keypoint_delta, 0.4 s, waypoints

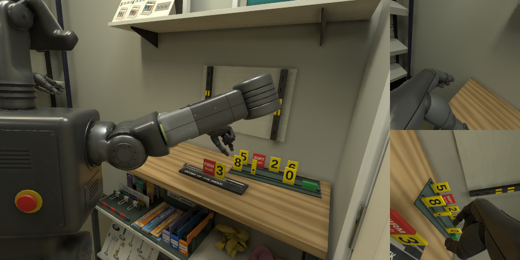R 156 308 798, 57 79 -22, 53 -15 83, 16, tips 15 25 124, 15 69 124, 7 43 69, -10 42 60, -22 40 54. L -634 119 989, 78 56 28, 34 -1 -94, 96, tips 15 12 123, 21 -106 124, 4 -106 125, -13 -107 122, -28 -104 102. Base. Camera 1308, 1 27 96, 100 -5 0

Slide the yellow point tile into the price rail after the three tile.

R599503547507497504499499499t500503500i500497501m500500505r500499504l501499504 L501500500
